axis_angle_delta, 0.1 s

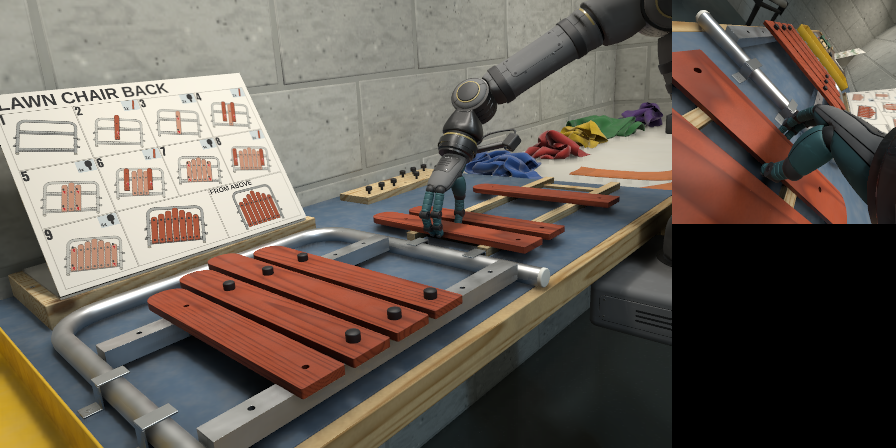R 358 307 27, 0 0 -100, 1 100 0, 46, tips 13 9 105, 20 68 105, 6 67 105. Base. Camera -167 1004 289, 73 -63 -27, -67 -73 -10

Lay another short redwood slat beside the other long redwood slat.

position: 0.0 0.0 0.4; gripper: 3.1; thumb: 0.1 1.3 -0.2; index: 0.0 -0.8 -0.1; middle: 0.0 -0.8 -0.2
base: 0.0 0.0 0.0
